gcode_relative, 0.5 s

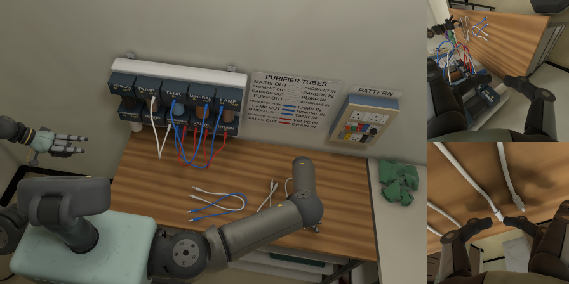R 410 -594 29, -27 -4 -96, -26 -96 11, 17, tips 0 -18 128, 23 103 129, 0 16 130, -23 102 129. L 407 266 322, 14 -69 -71, 0 71 -70, 18, tips 0 18 129, 23 -102 129, 0 -17 131, -23 -101 130. Base. Camera -133 -322 1329, 56 8 -83, 16 -99 2

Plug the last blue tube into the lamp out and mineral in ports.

T1 G91 G1 X0.4 Y-0.4 Z-22.4 A0.0 B0.0 C0.0 S17.1
T2 G91 G1 X0.1 Y-0.1 Z0.0 A0.0 B0.0 C0.0 S18.3
